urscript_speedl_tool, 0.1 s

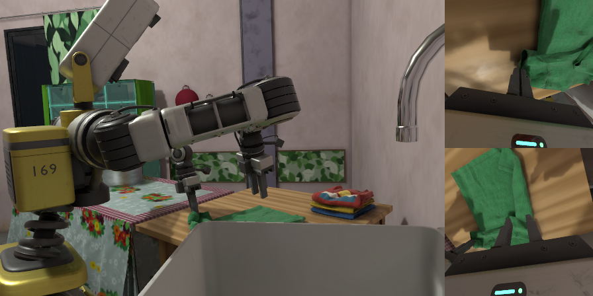R 97 262 1038, 13 97 22, 55 11 -83, 29. L -110 364 1198, 18 96 -19, 38 -25 -89, 2. Base. Camera 400, -1 12 99, 100 5 0

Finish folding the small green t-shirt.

speedl(in_tool([0.120, 0.145, -0.021, 0.12, 0.17, -0.20]), a=5) # right
rq_move(187) # right
speedl(in_tool([0.000, 0.000, 0.000, 0.00, 0.00, 0.00]), a=5) # left
rq_move(255) # left
set_base([0.000, 0.000, 0.00])
